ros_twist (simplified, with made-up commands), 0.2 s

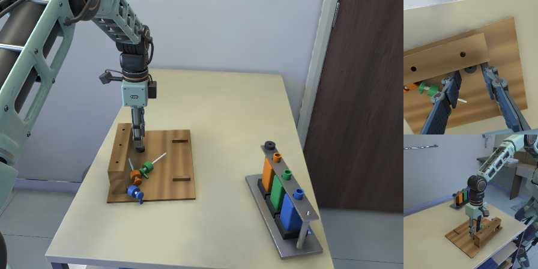R 516 396 63, -1 5 -100, 66 75 3, 39. Base. Camera 84 -286 623, 58 58 -57, 72 -70 2

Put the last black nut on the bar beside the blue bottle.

twist: {linear: {x: -0.001, y: 0.007, z: 0.005}, angular: {x: -0.16, y: -0.02, z: 0.07}}
gripper: {position: 0.039}
cmd_vel: {linear: {x: 0.000, y: 0.000}, angular: {z: 0.00}}
